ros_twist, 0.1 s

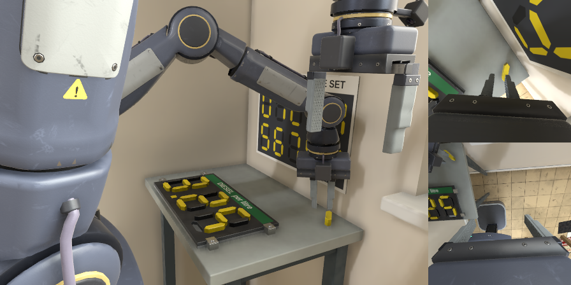R 422 -171 277, 0 0 -100, 0 -100 0, 110. L 621 47 44, 11 1 -99, 72 -69 7, 23. Base. Camera 102 -439 360, 42 87 -25, 90 -44 0

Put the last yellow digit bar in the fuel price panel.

right_twist: {linear: {x: 0.000, y: 0.000, z: 0.000}, angular: {x: 0.00, y: 0.00, z: 0.00}}
right_gripper: {position: 0.110}
left_twist: {linear: {x: 0.024, y: -0.018, z: -0.030}, angular: {x: 0.03, y: -0.01, z: -0.14}}
left_gripper: {position: 0.023}
cmd_vel: {linear: {x: 0.000, y: 0.000}, angular: {z: 0.00}}
